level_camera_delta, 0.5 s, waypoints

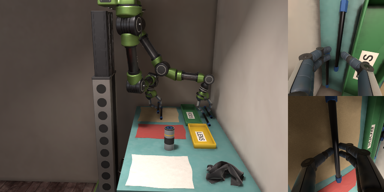R 106 628 1822, 47 88 -2, 88 -47 -5, 10, tips 0 -13 144, 12 14 146, -12 13 146. L 451 618 1702, 26 97 -2, -96 26 5, 24, tips 0 21 146, 12 -20 147, -12 -20 147. Base. Camera 1491, 0 28 96, 100 1 0

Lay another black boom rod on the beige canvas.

R499527501500499500490t500519491i500482492m500482491 L506531496501500506499t500500500i500500500m500500500 B500500500
